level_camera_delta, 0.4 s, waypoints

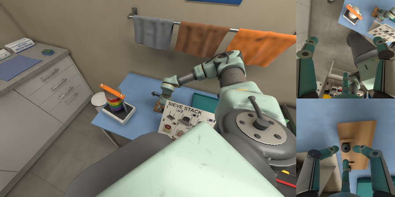R 116 672 434, 0 100 0, 82 0 57, 42, tips 0 -29 147, 25 15 146, -25 15 147. L -300 -1 270, 0 100 0, 85 0 53, 142, tips 0 82 147, 71 -41 147, -71 -41 147. Base. Head -32 52. Camera 1530, 0 79 61, 100 0 0

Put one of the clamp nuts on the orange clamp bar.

R501533500500499500501t500499500i499500500m500500500 L500500500500500500500 B500500500
